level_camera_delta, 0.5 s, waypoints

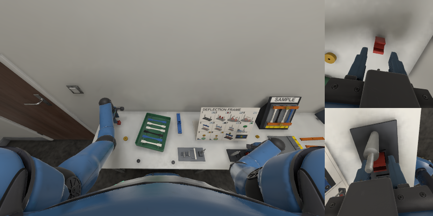R 643 847 198, 0 100 0, 0 0 -100, 38. L -392 812 472, 0 100 0, -2 0 100, 46. Base. Head 0 54. Camera 897, 0 81 59, 100 0 0

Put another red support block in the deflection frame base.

R500500500500500500501 L500516501500502500500 B500500500
